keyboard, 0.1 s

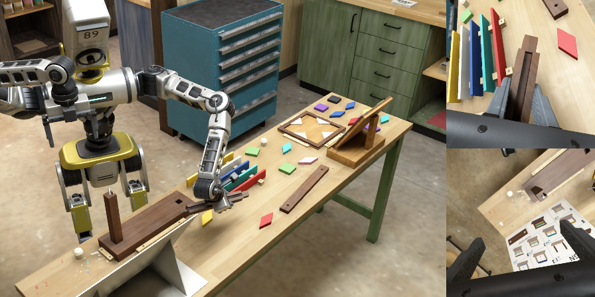R -414 755 1156, 0 100 0, 92 0 39, 110. L 23 1103 1307, 35 71 62, 35 52 -78, 30. Base. Camera 1225, 0 56 83, 100 -1 0

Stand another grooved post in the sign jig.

L> r3 w7 i2 e6 j3 x30
